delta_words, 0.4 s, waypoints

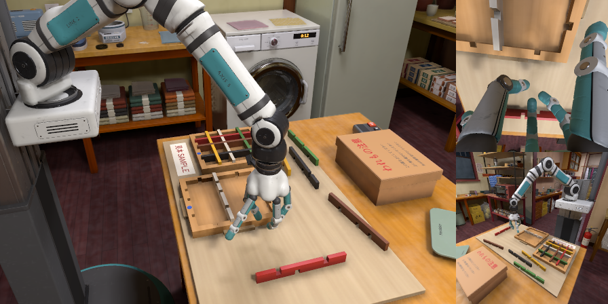R 86 627 722, 1 100 0, 84 0 -54, 25, tips 0 -20 146, 111 -36 131, 12 16 146, -12 17 146, -113 -37 129. Base. Camera 710, -1 51 86, 100 1 0

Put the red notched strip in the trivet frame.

R right 66 down 1 near 79 tipaway 1 cw 31 tipright 1 open 1t500501501i502499498m500500500r500500500l500500500 B500500500
